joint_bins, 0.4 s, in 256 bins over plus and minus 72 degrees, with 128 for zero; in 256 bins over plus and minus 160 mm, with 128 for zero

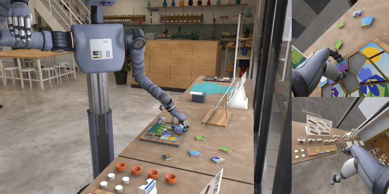R joints 109 69 -67 108 -94 98 -142, 479 -340 639, 0 0 -100, 100 0 0, 96, tips 15 -12 123, 21 106 124, 4 106 125, -13 107 122, -28 104 102. L joints -36 11 17 108 -8 -48 48, 266 430 33, 0 0 -100, -68 -73 0, 41, tips 15 -19 124, 24 -74 125, 6 -75 125, -10 -42 57, -21 -41 52. Torso joints 913. Camera 1532 -256 696, -90 33 -29, 35 94 -1

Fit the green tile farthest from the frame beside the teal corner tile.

128 128 128 128 128 128 128 255 128 128 128 128 128 128 128 128 128 128 128 128 128 128 128 128 129 128 131 129 125 127 128 128 132 128 127 123 128 128 125 128 128 128 129 128 127 129 128
